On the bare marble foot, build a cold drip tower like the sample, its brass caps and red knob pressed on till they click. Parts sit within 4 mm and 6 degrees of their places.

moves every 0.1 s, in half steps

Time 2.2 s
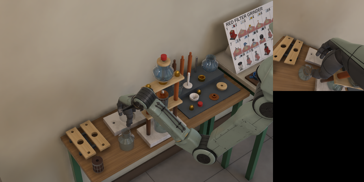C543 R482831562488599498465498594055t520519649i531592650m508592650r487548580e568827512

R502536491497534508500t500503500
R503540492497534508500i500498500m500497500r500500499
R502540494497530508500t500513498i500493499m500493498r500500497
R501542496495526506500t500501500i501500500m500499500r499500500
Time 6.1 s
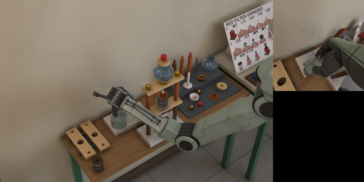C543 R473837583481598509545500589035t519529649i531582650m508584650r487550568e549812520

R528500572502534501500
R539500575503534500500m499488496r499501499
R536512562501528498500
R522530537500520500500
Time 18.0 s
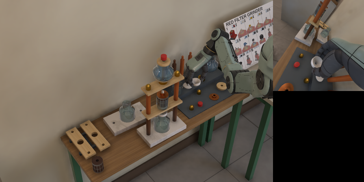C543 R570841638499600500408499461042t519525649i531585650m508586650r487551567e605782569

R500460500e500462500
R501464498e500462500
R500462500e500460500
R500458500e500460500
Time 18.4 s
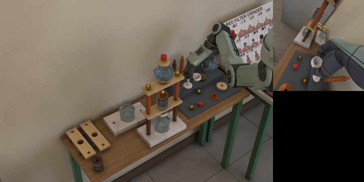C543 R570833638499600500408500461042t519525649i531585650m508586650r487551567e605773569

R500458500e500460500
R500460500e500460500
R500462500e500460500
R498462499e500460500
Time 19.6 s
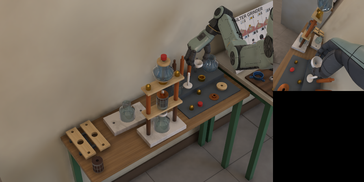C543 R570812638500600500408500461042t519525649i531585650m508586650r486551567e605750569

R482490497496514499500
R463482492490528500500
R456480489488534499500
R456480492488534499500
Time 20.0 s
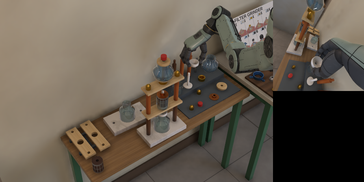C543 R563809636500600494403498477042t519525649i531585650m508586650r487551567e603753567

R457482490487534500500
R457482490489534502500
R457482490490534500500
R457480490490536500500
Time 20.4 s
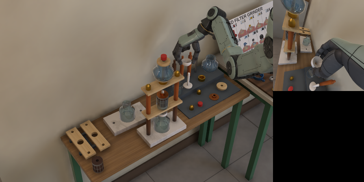C543 R554805634497599485400498504042t519525649i531585650m508586650r487551567e601757562

R452480487491536498500
R451480485492536497500
R448478483495536496500
R443478482498536496500
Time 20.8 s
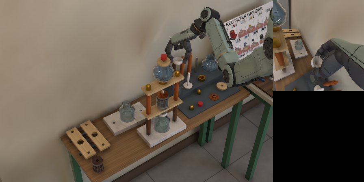C543 R543800631495598481405501532042t519525649i531585650m508586650r487551567e597762555

R439478478502534494500
R434476478506534492500
R431476475508534489500
R428476473512532487500
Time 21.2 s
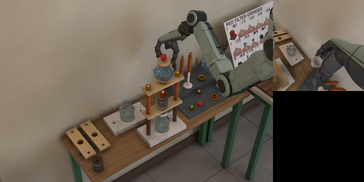C543 R528795626497599486417505556042t519525649i531585650m508586650r486551567e590766547

R426478472515530484500
R428478473516528482500
R428478473518526483500
R426480472518526483500
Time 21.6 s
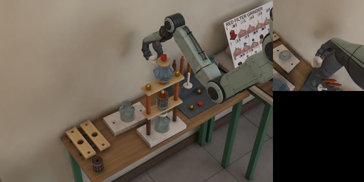C543 R513791620508600497433507574042t519525649i531585650m508586650r487551567e579766540

R427486470516528485500
R430494470515530486500
R435510470513532490500
R438524473512534494500
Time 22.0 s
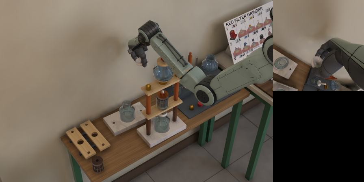C543 R497790614518598505453504588042t519525649i531585650m508586650r487551567e566763535

R446544472508534499500
R453560472505534504500
R465578473503534510500
R474590475501534516500
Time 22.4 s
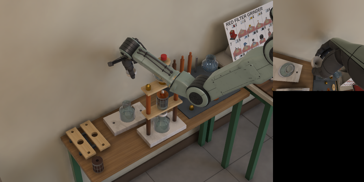C543 R487803608518598504478500598042t519525649i531585650m508586650r486551567e559760530

R481598478499532517500
R485600481498532519500
R486600479498530519500
R487594480499528517500
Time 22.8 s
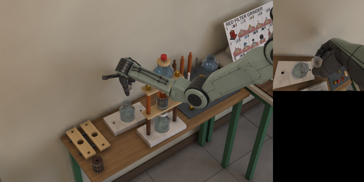C543 R482825603505600500502499600042t519525649i531585650m508586650r487551567e557760528

R492574487500518510500
R498550493501508506500
R500522497
hold
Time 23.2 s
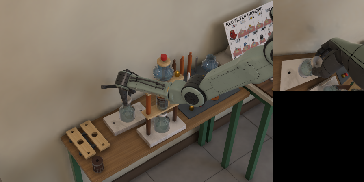C543 R481838601500600500511500599042t519525649i531585650m508586650r487551567e554758529

R500498500
hold
hold
R499502502
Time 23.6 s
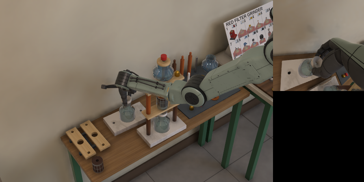C543 R481838601500600500511500599042t519525649i531585650m508586650r487551567e554758529

R499504502
R499506502
R502508501
R502510501
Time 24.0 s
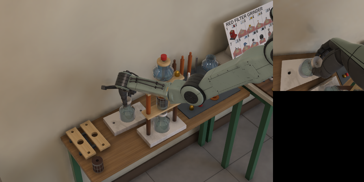C543 R481839601500600500511500599042t519525649i531585650m508586650r487551567e553757529

R500510500
R500510500
R500510500
R500510500
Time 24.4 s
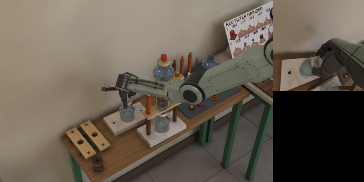C543 R481842601500600500511500599042t519525649i531585650m508586650r487551567e552756530

R500508500
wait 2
Rt500510498i499494499m500495499
R500500500t500503500i500498500m500499500
Rt500499500i500501500m500501500
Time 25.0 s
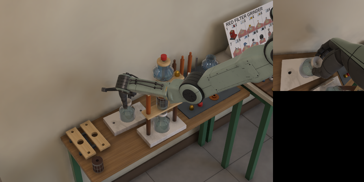C543 R481842602500600500511500599043t519524649i531585650m508586650r487551567e552755530

hold
Ri500501500m500501500
Rt500499500i500501500m500501500
Rt500497500i500504500m500504500
R500498500t500493500i500509500m500507500r500499504
R500494500t501495500i500507500m500505500r500497507
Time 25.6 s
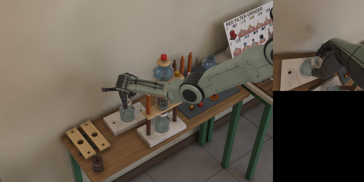C543 R481842602500600500511500599052t519520649i531591650m508592650r487551568e552756530

R500486500t501498500r500498509
R500470500r500499507
R500458500t500501500r500500505
R500470500r500500503
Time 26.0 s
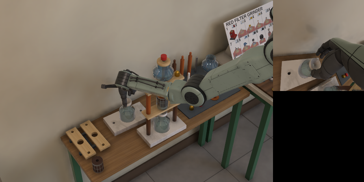C543 R481836602500600501511499599057t520518649i531594650m508594650r487549577e554758529

Rr500500502
hold
hold
hold
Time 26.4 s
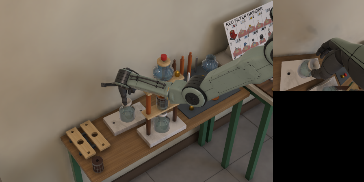C543 R481835602500600500511500599057t520518649i531594650m508594650r487549579e555758529

hold
R500468500t500504500i500496500m500496500
R500434500500502500500t500507500i500492500m500493500
R500410500t500510500i500490500m500490500
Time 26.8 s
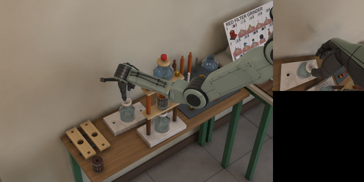C543 R481825602500600501512499599047t520523649i531589650m508589650r487549579e556759528

R500398500498502499500t500511500i500494500m500493500
R500392500498502499500t500503500i500494500m500495500
R500392503498502499500t500503500i500495500m500496500
R503394502498504499500t500500499i500498500m500499500
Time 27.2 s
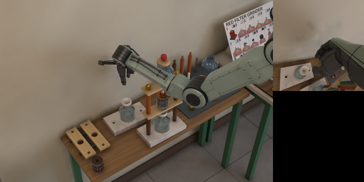C543 R481805602499600500513500599034t520529649i531582650m508582650r487549579e555759528

R512396507t500507499i499497499m500497499r500500499
R539416517t500502500i500499500m500499500r500500501
R570442530500504497500t500501500i500497500m500498500r500499500
R590480541t500506499i500496499m500496499r500500498
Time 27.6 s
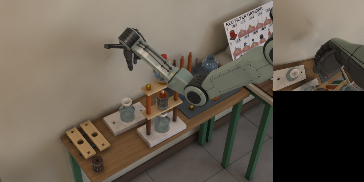C543 R489786605500600500516500599028t520533648i531580650m508580650r487548580e557759531

R595508544500504500500t500499500i500501500m500500501r500500501
R597522544i500502500m500501500r500500501
R599522542498502499500
R599522542498504499500m500501500
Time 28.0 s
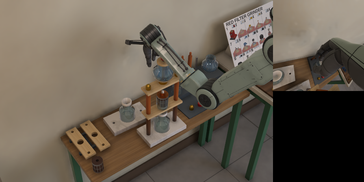C543 R513790616500600499518501598029t520532648i531580650m508580650r487548580e569766533

R597522544501504498500
R597522544501504498500
R593522546
R585524557500504500500
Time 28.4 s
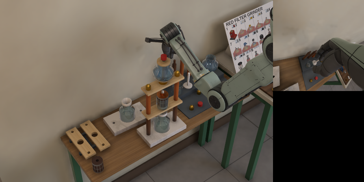C543 R534795626500600499520501598029t520532648i531580650m508580650r487548580e581770533

R572522570
R549522588501502498500
R528522599501504498500
R509524597
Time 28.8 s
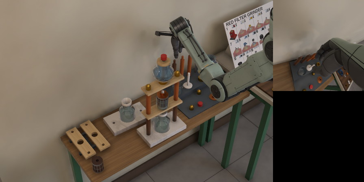C543 R544799643500600499523501597029t520532648i531580650m508580650r487548580e584766543

R497530593
R495546576503502500500
R494564558
R494570538
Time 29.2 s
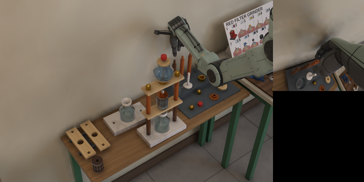C543 R544812662501600498524501597029t520532648i531580650m508580650r487548580e581757555

R495562519503502502500
R496546505
hold
R497504498
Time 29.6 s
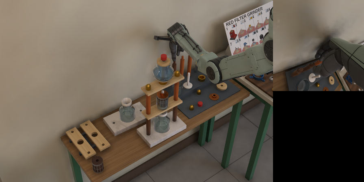C543 R543820663500600499525501597029t520532648i531580650m508580650r487548580e580756557

hold
hold
R498530499501500498500
R498562499
